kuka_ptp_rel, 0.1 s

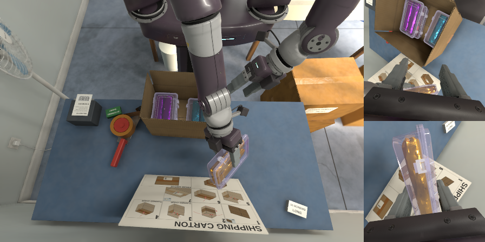R joints -31 23 61 66 2 -6 68, 506 77 266, 51 30 -81, 48 68 55, 51. L joints 7 -6 49 121 68 32 -59, 307 108 344, 10 -48 -87, -17 85 -49, 65. Torso joints 914. Base. Camera 589 -53 825, -34 -3 -94, -3 100 -2

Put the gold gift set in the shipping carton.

R: PTP_REL {A1 0.14, A2 -0.39, A3 0.05, A4 0.42, A5 0.61, A6 -0.06, A7 -0.54}
R: GRIP(45.2)
L: PTP_REL {A1 -0.01, A2 -0.10, A3 0.04, A4 0.07, A5 0.05, A6 -0.01, A7 -0.05}
